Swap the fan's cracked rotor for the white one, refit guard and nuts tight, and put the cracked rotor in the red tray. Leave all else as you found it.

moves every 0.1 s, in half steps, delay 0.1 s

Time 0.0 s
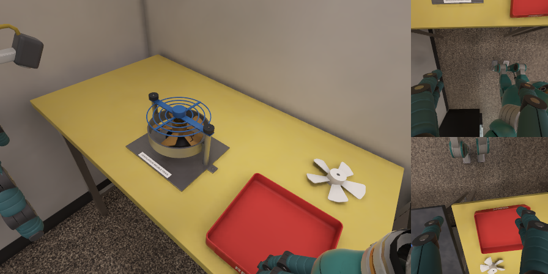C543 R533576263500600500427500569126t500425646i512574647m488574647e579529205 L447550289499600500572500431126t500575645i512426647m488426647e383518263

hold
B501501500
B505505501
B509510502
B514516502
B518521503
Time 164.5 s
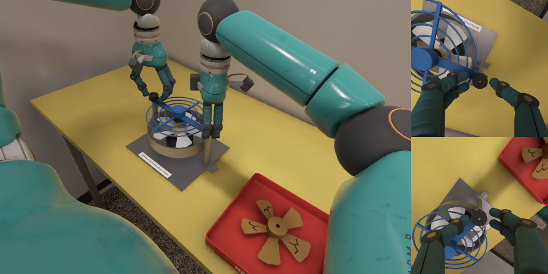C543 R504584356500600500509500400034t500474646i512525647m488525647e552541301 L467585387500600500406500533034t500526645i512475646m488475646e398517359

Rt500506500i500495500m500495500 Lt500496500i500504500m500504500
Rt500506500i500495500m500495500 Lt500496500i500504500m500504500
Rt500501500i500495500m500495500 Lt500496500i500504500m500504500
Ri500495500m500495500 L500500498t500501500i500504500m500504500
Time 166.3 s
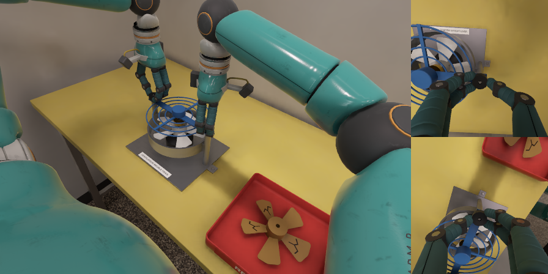C543 R504584357500600500458500409017t500481645i512516646m488514646e552540300 L466585387500600500436500577017t500520645i512485646m488487646e397520361

R500500498500602500500t500530484i500477489m500478489 L500500500502602500500
R500498498500602500500e501484494 L500500502502600500500t500477490i500521491m500518492
R500498498500600500500 L500500502502600500500t500478490i500520491e497514510
R500498498500602500500 L500500502502602500500t500477490i500521491
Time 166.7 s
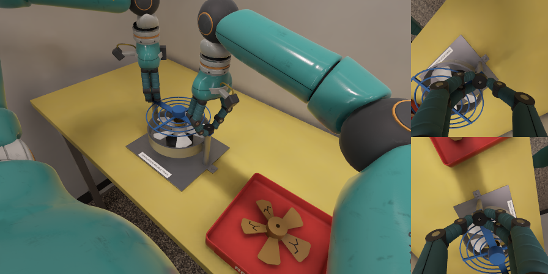C543 R504584357500600500407500464016t500481645i512516646m488513646e552537299 L466586387500600500506500600017t500520645i512485646m488487646e396523362

R500498498500602500500 L500500502502602500500t500474488i500523490m500520491
R498498498500600500500 L500500502502602500500t500472486i500526488m500522490
R498498498500600500500e497480493 L500500502502602500500
R498498498500600500500 L500500502502600500500m500522489
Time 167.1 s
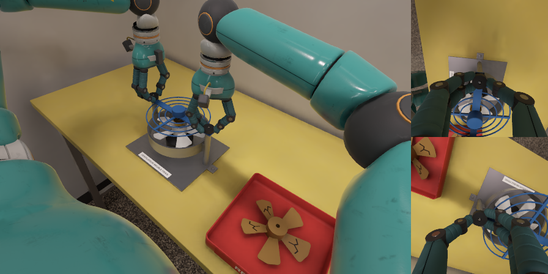C543 R504585357500600500405500530016t500481645i512516646m488513646e551536299 L466586387500600500568500574016t500519645i512485646m488487646e395524363

R498498498500602500500 L502500502502602500500
R498498498500602500500 L502500502502600500500
R498498498500602500500e495482495 L502500502500602500500
R498498500500600500500 L502500502500602498500
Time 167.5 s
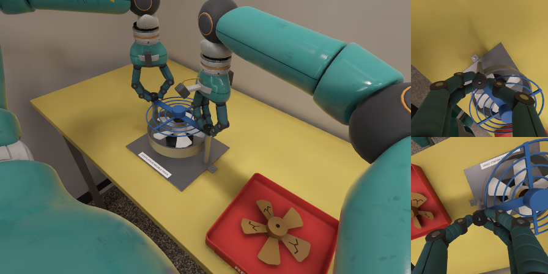C543 R505585356500600500461500592016t500481645i512516646m488514646e551531298 L466586387499600500600501497016t500519645i512485646m488487646e395526364

R496498499500600500500e495482493 L502500502500600498500
R496498499502602500500 L502500502502602500500
R498498500502602500500e493478493 L502500500502602500500
R498498500500602502500 L502500500500602498500
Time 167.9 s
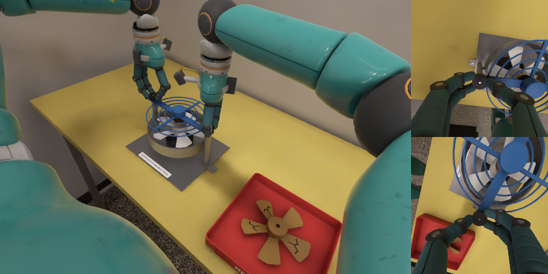C543 R505585356501600500536500593016t500481645i512516646m488513646e550527296 L466586387499600500570501428016t500520645i512485646m488487646e395527364

R498498502500602502500 L502500500500602498500
R498498502500600500500e489478492 L502500500500600500500
R498498502500594500500 L502500500500594500500
R498498502500560500500 L502500500500560500500
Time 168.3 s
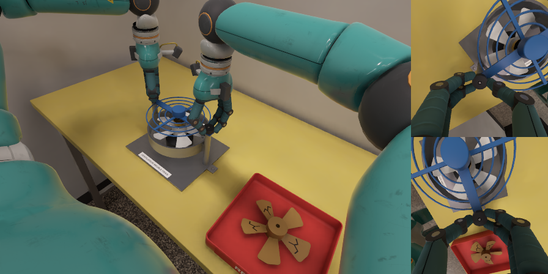C543 R504585356500600500586500551017t500481645i512516646m488514646e548525296 L466586387500600500510500400016t500520645i512485646m488487645e395527365

hold
hold
hold
L502498500500514500500
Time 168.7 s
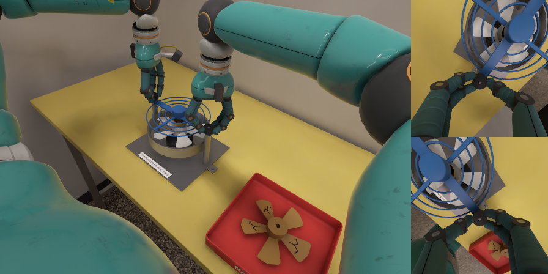C543 R504585356500600499596500527017t500481645i512516646m488514646e547523295 L466586387500600500484500401016t500520645i512485646m488488645e395528365

L502498500500532500500
L502500498500554500500
L500498498500574500500e499508504
L500498498500586500500
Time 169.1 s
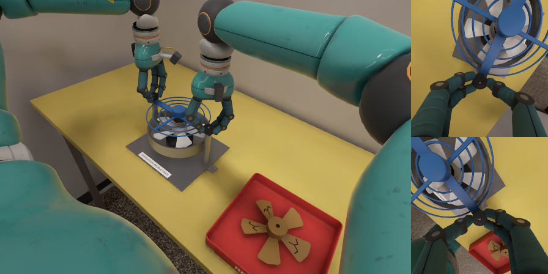C543 R504585356500600499596500527017t500481645i512516646m488514646e547523295 L466586387500600500461500408015t500519645i512486646m488488645e395528365

L502498498500580500500
L502498498500552500500i500526487m500520491
hold
hold
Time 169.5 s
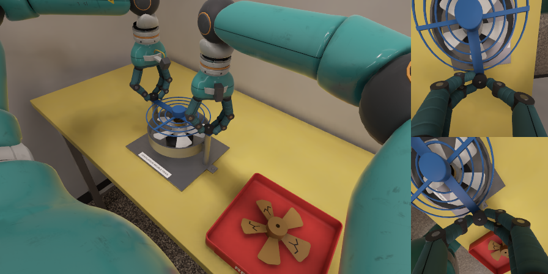C543 R504585356500600499596500527017t500481645i512516646m488514646e547523295 L466586388500600499420500440015t500519644i512485646m488489645e395529365

hold
R500498502502502500500t500516494i500487495m500488495 Lt500485494i500514494m500510496
Rt500501500i500499500m500499500 Lt500499500i500501500m500501500
Rt500499500i500501500m500501500 Lt500502500i500499500m500499500
R500494502500500500500t500497500i500503500m500502500 L503496496t500503500i500498500m500497500
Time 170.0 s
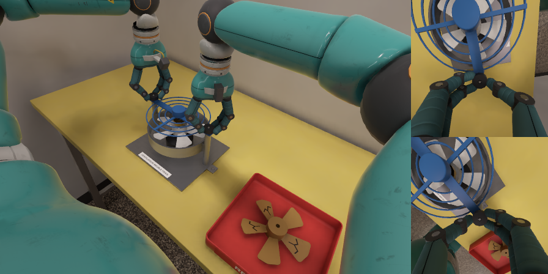C543 R504585356500600500596500527019t500480646i512517646m488516647e548523295 L466586388500600500420500441017t500521645i512484647m488489646e395529365

R500478502t500497499i500504499m500503499 L503478496t500503500i500497500m500496500
R500456500t500493500i500508500m500510500 L501454496t500508500i500490500m500488500
R503430492t500484500i500516501m500519500 L492428499500494500500t500516501i500482500m500478500
R507412483t500478500i500523501m500525500e493458477 L479412503500482500500t500523500i500476499m500473500
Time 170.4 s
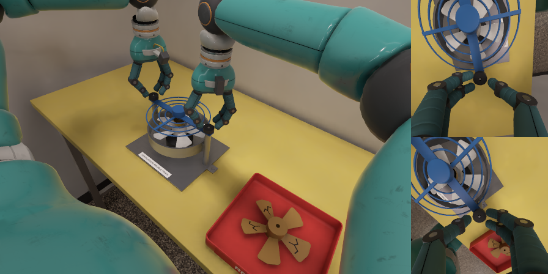C543 R504578356500600500596500526031t500474645i512523646m488522646e546520294 L466579387500600499419500441030t500527645i512477647m488481646e395527364

R520416462t500474500i500527500m500527500e513452464 L458418510500460500500t500527500i500474499m500471500
R530430446t500473500i500528500m500528500e535458453 L437434515500442500500t500528500i500473499m500472500
R533454442t500471500i500528500m500527500 L435456517498440502500t500529500i500473500m500472500
R528474447t500477500i500525500m500524500 L443474516498446502500t500521500i500475500m500475500
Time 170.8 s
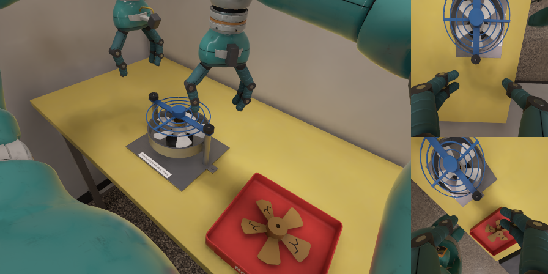C543 R508562349500600500596500527084t500448646i512549647m488550647e550512287 L458563390501600500439501421086t500554646i512451647m488451647e391527363

R520488462i500516499m500516499 L458486512500460502500
R511494479 L475492506500476500500t500504499
R505496491 L489496505500490500500
L498500502
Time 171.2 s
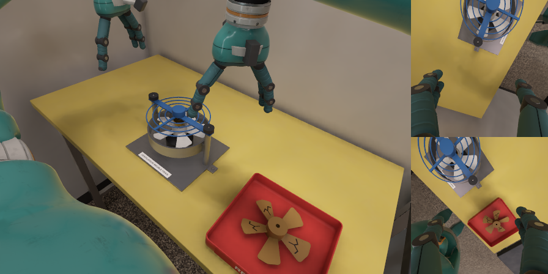C543 R513558340500600500596500527126t500425646i512573647m488574647e557509280 L448559392501600500466500406126t500575646i512426647m488426647e386532363

hold
hold
hold
hold
